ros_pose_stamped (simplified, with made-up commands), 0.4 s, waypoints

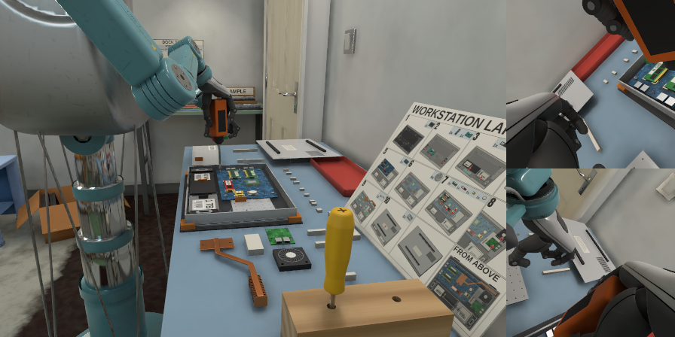R 328 112 174, 2 2 -100, 86 50 3, 36, tips 16 20 124, 21 71 125, 4 71 125. L 345 246 89, 0 -1 -100, -100 8 0, 28, tips 16 -17 107, 16 -77 107, 6 -44 74. Base. Camera 267 -908 348, 15 94 -30, 99 -16 0
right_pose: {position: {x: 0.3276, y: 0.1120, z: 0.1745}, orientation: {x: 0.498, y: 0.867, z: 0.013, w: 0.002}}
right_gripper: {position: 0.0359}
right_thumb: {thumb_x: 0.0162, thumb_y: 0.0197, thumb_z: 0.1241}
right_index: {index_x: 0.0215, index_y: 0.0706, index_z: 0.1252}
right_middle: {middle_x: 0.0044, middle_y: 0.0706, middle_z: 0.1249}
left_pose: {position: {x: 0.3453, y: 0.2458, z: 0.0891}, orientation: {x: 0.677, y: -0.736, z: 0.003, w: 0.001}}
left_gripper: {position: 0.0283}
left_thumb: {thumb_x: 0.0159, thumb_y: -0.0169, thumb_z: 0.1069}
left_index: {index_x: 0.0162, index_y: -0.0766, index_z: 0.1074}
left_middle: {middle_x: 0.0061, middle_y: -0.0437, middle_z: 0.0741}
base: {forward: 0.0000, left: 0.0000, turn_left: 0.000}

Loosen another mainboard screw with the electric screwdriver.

right_pose: {position: {x: 0.3281, y: 0.1110, z: 0.1683}, orientation: {x: 0.502, y: 0.865, z: 0.012, w: 0.007}}
right_gripper: {position: 0.0217}
right_thumb: {thumb_x: 0.0182, thumb_y: 0.0488, thumb_z: 0.1160}
right_index: {index_x: 0.0203, index_y: 0.0508, index_z: 0.1191}
right_middle: {middle_x: 0.0041, middle_y: 0.0607, middle_z: 0.1221}
left_pose: {position: {x: 0.3468, y: 0.2457, z: 0.0899}, orientation: {x: 0.675, y: -0.738, z: 0.004, w: 0.003}}
left_gripper: {position: 0.0282}
left_thumb: {thumb_x: 0.0158, thumb_y: -0.0169, thumb_z: 0.1071}
left_index: {index_x: 0.0162, index_y: -0.0764, index_z: 0.1079}
left_middle: {middle_x: 0.0061, middle_y: -0.0437, middle_z: 0.0742}
base: {forward: 0.0001, left: 0.0006, turn_left: 0.000}
